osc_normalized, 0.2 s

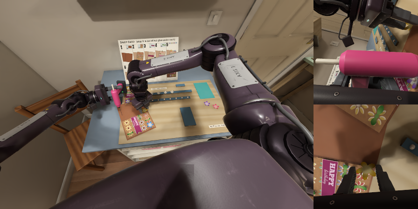R 473 -88 46, 0 -1 -100, 33 -94 1, 38. L 580 8 144, 2 -99 -11, -18 11 -98, 48. Base. Head -23 55. Camera 123 -27 598, 53 -22 -82, -38 -92 0

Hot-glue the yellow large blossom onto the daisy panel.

[-0.042, 0.051, -0.009, -0.003, -0.002, 0.030, 0.38, 0.000, 0.000, 0.000, 0.000, 0.000, 0.000, 0.15, 0.000, 0.000, 0.000, 0.000, 0.000]
